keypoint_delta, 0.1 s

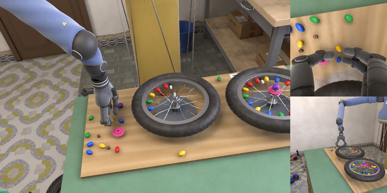R -224 745 713, 0 100 0, 9 0 100, 21, tips 0 -23 159, 15 22 160, -15 21 160. Camera 789, -8 67 74, 99 11 0

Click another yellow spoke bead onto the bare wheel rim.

R500500500502500499498500500t500500500i500500500m500500499
